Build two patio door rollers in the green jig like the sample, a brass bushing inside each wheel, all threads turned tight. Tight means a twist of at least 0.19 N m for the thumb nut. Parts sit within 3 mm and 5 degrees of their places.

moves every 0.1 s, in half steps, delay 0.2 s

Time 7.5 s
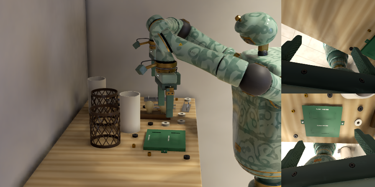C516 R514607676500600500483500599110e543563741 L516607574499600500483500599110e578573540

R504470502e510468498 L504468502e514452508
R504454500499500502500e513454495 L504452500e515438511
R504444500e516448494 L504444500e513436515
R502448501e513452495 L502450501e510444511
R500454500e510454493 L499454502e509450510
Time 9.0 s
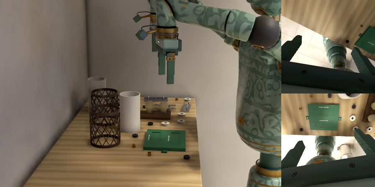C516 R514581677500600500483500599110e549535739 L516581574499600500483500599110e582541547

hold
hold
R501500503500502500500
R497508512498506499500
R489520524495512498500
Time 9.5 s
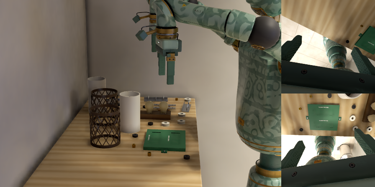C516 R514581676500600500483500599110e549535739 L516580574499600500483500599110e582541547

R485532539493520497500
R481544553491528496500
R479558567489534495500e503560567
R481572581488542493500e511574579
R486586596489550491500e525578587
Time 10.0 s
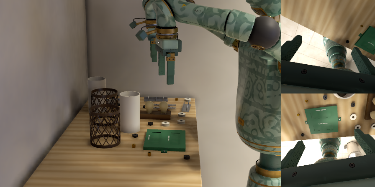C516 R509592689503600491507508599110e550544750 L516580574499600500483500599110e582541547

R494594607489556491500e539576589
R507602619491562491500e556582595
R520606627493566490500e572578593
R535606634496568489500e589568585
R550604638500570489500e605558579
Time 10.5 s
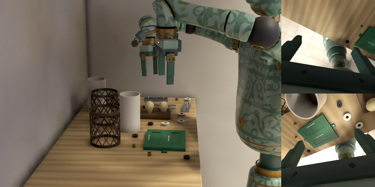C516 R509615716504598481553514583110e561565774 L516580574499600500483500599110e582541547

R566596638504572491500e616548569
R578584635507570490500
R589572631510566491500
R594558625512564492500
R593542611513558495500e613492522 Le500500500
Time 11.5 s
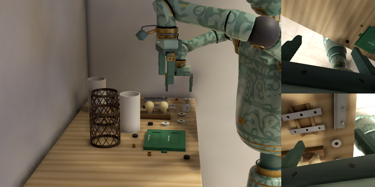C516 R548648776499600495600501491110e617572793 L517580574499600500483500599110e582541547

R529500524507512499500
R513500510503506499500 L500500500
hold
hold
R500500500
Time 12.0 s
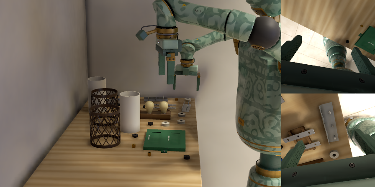C516 R555648782499600500598501480110e623569793 L516580574499600500483500599110e582541547

hold
R502492501
R502480501
R502490501
R502516501500500500460
R502550501500500500460
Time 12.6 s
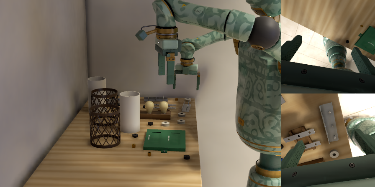C516 R555646782499600500598501480110e624568793 L516580574499600500483500599110e582541547

R502576501501500498460
R502576501501500498474
R500556500502500501500
R500530500
R502510501
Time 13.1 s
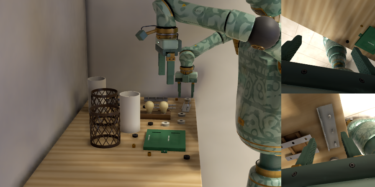C516 R555662782500600500598500480052e617571793 L516580574499600500483500599110e582541547

hold
hold
R501518494
R500536489
R501538492
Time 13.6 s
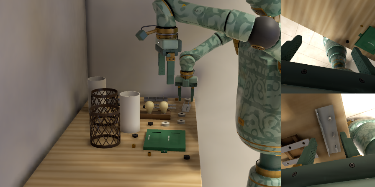C516 R555663782500600501598500480052e616571793 L516580574499600500483500599110e582541547

R501528498
R500518500
R500510500498502499468
hold
hold
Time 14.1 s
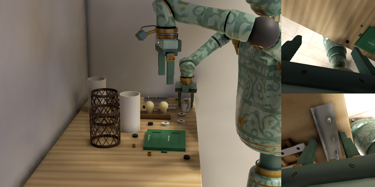C516 R555671781500600500598500480035e612573794 L516580574499600500483500599110e582541547

hold
R502496501
R502480501e515502500
R500456496
R493422482
R488400464500498500500
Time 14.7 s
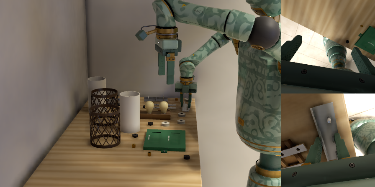C516 R555667781500600500598500480028e615573794 L516580574499600500483500599110e582541547

R474406434500496500500
R462428407
R455456388500496500500
R453474379
R453486374500496500500
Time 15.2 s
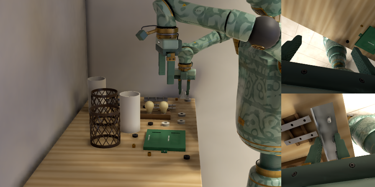C516 R549648766500600500598500481028e610572793 L516580574499600500483500599110e582541547

R453490374497496501500
R453494374497496501500
R454496377499496502500e381524454
R454500377500494500500
R451500378
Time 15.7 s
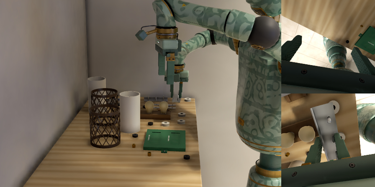C516 R536645730500600500599500485028e580580786 L516580574499600500483500599110e582541547

R454504377497496501500
R453506374499496502500
R454512377499496502500
R455518379499496502500
R458532387
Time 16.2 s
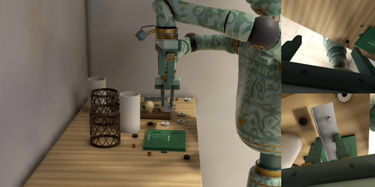C516 R524647701500600501599500489028e552585764 L516580574499600500483500599110e582540547

R464544403497498501500
R476550437497498501500
R487544470
R497526492
R502510501
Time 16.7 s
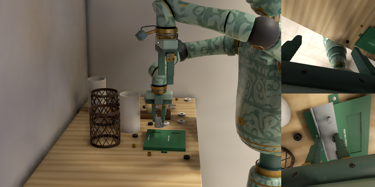C516 R515656677500600500600500491028e542593744 L516581574499600500483500599110e582541547

hold
hold
hold
hold
R501498503
hold
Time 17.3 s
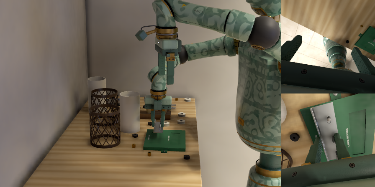C516 R515659677500600500600500491028e542593744 L516580574499600500483500599110e582541547

hold
hold
R494512484
R488526468503500499500
R485534460
R485530465502500501500
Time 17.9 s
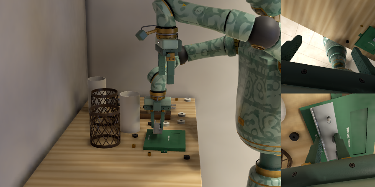C516 R514662674500600500600500491028e541595740 L516580574499600500483500599110e582541547

R490522478
R497514492
R500508500
R502504501
R502504501
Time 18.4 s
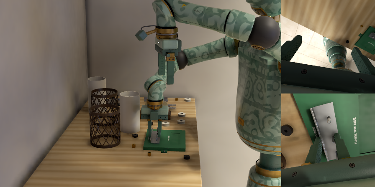C516 R512667669500600501600500491028e540598734 L516580574499600500483500599110e582541547

R502504501
hold
hold
hold
R500498500
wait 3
R502500501500500500512
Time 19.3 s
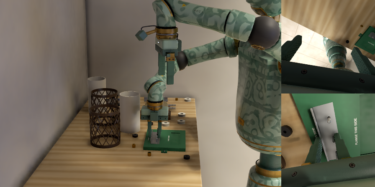C516 R511668669500600501600500491028e540598733 L516580574499600500483500599110e582541547

hold
hold
R500498500
R500490500
R500472500
R501446507500502500512
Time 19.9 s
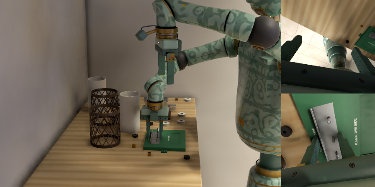C516 R511667669500600501600500491040e540598734 L516580574499600500483500599110e582541547

R502412521500504500500
R503396543500510500500
R505408579500518500500
R504434609501526498500
R504460629501530498500
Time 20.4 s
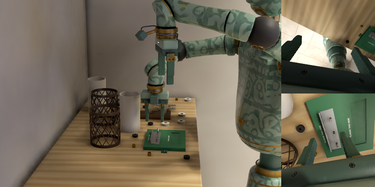C516 R512647678499600501599501484052e541586744 L516580574499600500483500599110e582541547

R502478634501532498500
R496486638501536498500
R488490637502538501500
R480492635502540501500
R473494635500542500500
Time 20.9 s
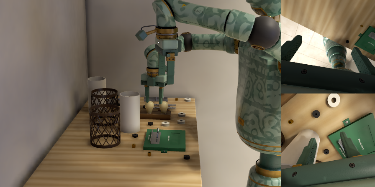C516 R511641712500600500589500455052e556581769 L516580574499600500483500599110e582541547

R468496632500542500500
R464498631502544501500
R463500632502544501500
R468500632502544501500
R476502634502544501500
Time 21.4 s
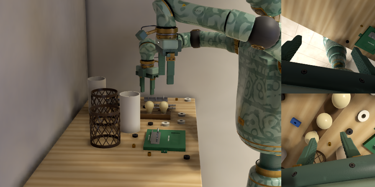C516 R502640746500600500566500425052e567580779 L516580574499600500483500599110e582541547

R488504635502544501500
R502506634502542501500
R518506633502538501500
R535508629502536501500
R549514627502536501500
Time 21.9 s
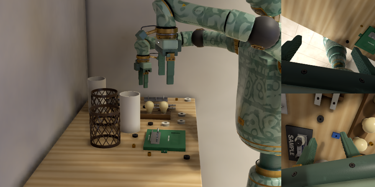C516 R500641781500600500533500406052e573580782 L516580574499600500483500599110e582541547

R559522620502534501500
R561538610500530500500
R554562596500524500500
R542576573502518501500
R523570541502510501500
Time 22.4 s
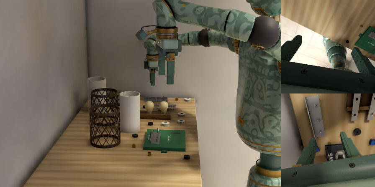C516 R515652813500600499503499400052e581581786 L516580574499600500483500599110e582541547

R511550516
R503524503
hold
hold
hold
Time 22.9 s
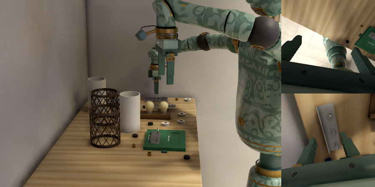C516 R517661817500600500500500400052e579585785 L516580574499600500483500599110e582541547

hold
R499498497
hold
R499500497
hold
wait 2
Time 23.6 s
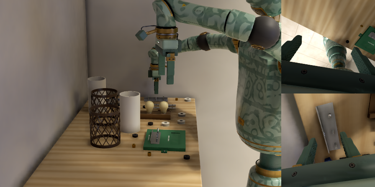C516 R517661816500600500501500400052e579585785 L516580574499600500483500599110e582541547

R501524498500502500500
R501548498
R501548498
R500532500
R502518501
R502508501500500500467
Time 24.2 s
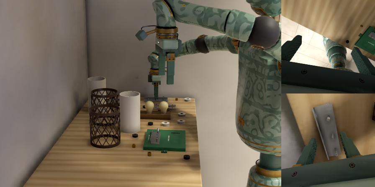C516 R517670816500600500500500400052e576589783 L516580574499600500483500599110e582541547

R500502500
hold
R500500500
R500496500
R500478500
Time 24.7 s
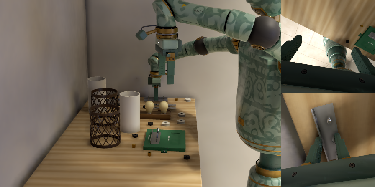C516 R517671816500600500500500400028e575590782 L516580574499600500483500599110e582541547

R500450496500498500500
R497412481500492500500
R495388463500484500500
R489392432500476500500
R483414401498472499500
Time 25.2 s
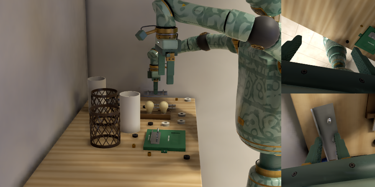C516 R516652811500600501508501400028e582582787 L516580574499600500483500599110e582541547

R478442377498466499500
R477466365498464499500
R482482358498460499500
R486488358498458499500
R493492357498456499500
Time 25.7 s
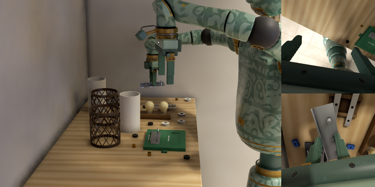C516 R511641778500600501539501408028e583579788 L516580574499600500483500599110e582541547

R500494356498454499500e464504482
R507496356498454499500e461500480
R511496356498452499500
R515498358498452499500
R517500359498454499500
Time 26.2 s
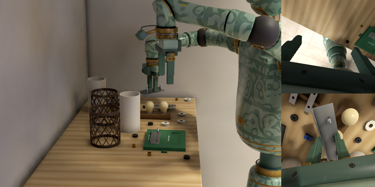C516 R512640746500600501569501428028e573580783 L516581574499600500483500599110e582541547

R523504359498456499500
R529504360498456499500
R535506362498458499500
R540510365500462500500
R546518367500464500500
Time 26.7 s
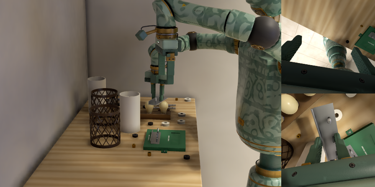C516 R518641710500600500592500461028e557583770 L516580574499600500483500599110e582541547

R547530374498466499500
R545554389498470499500
R538576410497476501500
R524578445497486501500
R511562476
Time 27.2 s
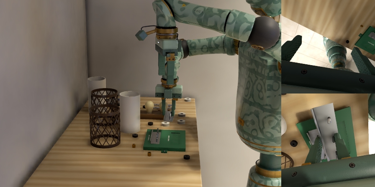C516 R529653679500600501599500488028e544591749 L516580574499600500483500599110e582541547

R502534496
R500512500500500500500
hold
hold
R505504485
